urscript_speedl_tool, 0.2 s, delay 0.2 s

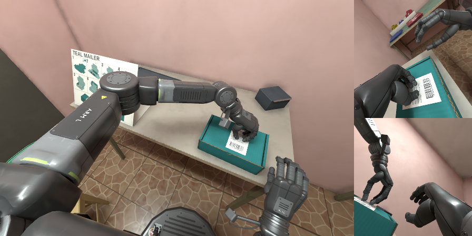R 308 432 172, 45 25 86, 12 -97 22, 36, tips 15 22 124, 21 72 125, 4 72 125, -13 73 122, -28 75 109. L 250 471 302, 7 100 -2, -96 7 28, 11, tips 15 -33 124, 21 -60 125, 4 -60 125, -13 -60 122, -27 -62 109. Base. Head 14 46. Camera 1360, -1 75 66, 100 1 0

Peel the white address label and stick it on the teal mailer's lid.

speedl(in_tool([-0.022, 0.000, 0.012, 0.00, 0.00, 0.00]), a=5) # right
rq_move(146) # right
set_thumb([0.000, 0.000, 0.000]) # right
set_index([0.000, 0.000, 0.000]) # right
set_middle([0.000, 0.000, 0.000]) # right
set_ring([0.000, 0.000, 0.000]) # right
set_little([0.000, 0.000, 0.000]) # right
speedl(in_tool([0.146, 0.029, -0.002, 0.00, 0.00, 0.00]), a=5) # left
rq_move(225) # left
set_thumb([0.000, 0.000, 0.000]) # left
set_index([0.000, 0.000, 0.000]) # left
set_middle([0.000, 0.000, 0.000]) # left
set_ring([0.000, 0.000, 0.000]) # left
set_little([0.000, 0.000, 0.000]) # left
set_base([0.000, 0.000, 0.00])
set_head([0.00, 0.00])
